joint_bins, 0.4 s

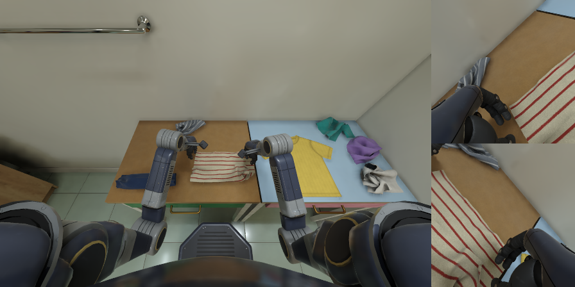R joints 34 12 -43 111 9 -91 -2, 433 -161 861, -15 -6 -99, 96 24 -16, 20, tips 15 29 124, 24 64 125, 6 64 125, -10 40 66, -21 39 60. L joints -4 14 -9 104 1 -88 7, 463 112 856, -14 -2 -99, -98 14 14, 21, tips 15 -29 124, 24 -64 125, 7 -65 125, -10 -40 66, -21 -39 60. Torso joints 597. Base. Head 0 54. Camera 105 0 1448, 58 0 -81, 0 -100 0

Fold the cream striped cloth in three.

130 127 132 132 128 128 136 54 128 128 128 128 128 128 128 128 128 128 128 128 128 128 128 129 128 128 130 127 135 127 55 128 128 128 128 128 128 128 128 128 128 128 128 128 128 128 128 128 128 128 128 128
